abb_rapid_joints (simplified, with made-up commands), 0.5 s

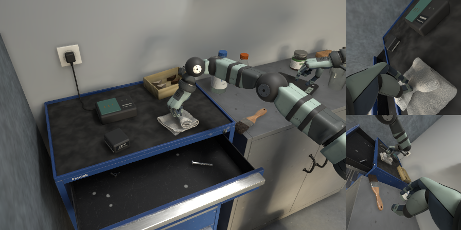R joints 108 45 111 130 67 8 -44, 437 -38 268, 22 22 -95, 67 67 32, 18, tips 13 18 104, 13 61 106, 5 37 63, -8 34 55. L joints 111 6 -12 32 57 -67 30, 608 428 172, 1 -16 -99, 10 -98 16, 0, tips 12 -28 105, 14 -43 106, 5 -38 53, -8 -36 47. Torso joints 701. Camera -87 864 806, 68 -41 -61, -51 -86 0
T_ROB_R: MoveAbsJ [107.9,45.2,110.7,129.6,67.0,7.8,-44.2], v10, fine, tool0;
T_ROB_R: g_MoveTo 18.2;
T_ROB_R: Set_thumb [12.8,17.8,104.4];
T_ROB_R: Set_index [12.7,60.6,105.5];
T_ROB_R: Set_middle [5.4,36.6,62.6];
T_ROB_R: Set_ring [-8.1,33.7,55.5];
T_ROB_L: MoveAbsJ [111.2,6.4,-11.7,32.3,57.3,-67.2,30.4], v10, fine, tool0;
T_ROB_L: g_MoveTo 0.0;
T_ROB_L: Set_thumb [12.2,-28.3,105.2];
T_ROB_L: Set_index [14.3,-43.5,105.5];
T_ROB_L: Set_middle [5.2,-37.9,52.9];
T_ROB_L: Set_ring [-8.3,-35.8,47.2];
Set_torso [700.8];

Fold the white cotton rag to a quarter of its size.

T_ROB_R: Set_thumb [13.0,17.6,104.4];
T_ROB_R: Set_index [12.5,60.7,105.5];
T_ROB_R: Set_middle [5.4,36.6,61.9];
T_ROB_R: Set_ring [-8.1,33.7,55.6];
T_ROB_L: MoveAbsJ [110.3,7.0,-11.4,32.2,57.2,-65.4,30.7], v30, fine, tool0;
T_ROB_L: Set_thumb [16.2,-62.2,88.2];
T_ROB_L: Set_index [20.0,-13.1,86.7];
T_ROB_L: Set_middle [5.2,-37.9,52.8];
T_ROB_L: Set_ring [-8.3,-35.8,47.1];
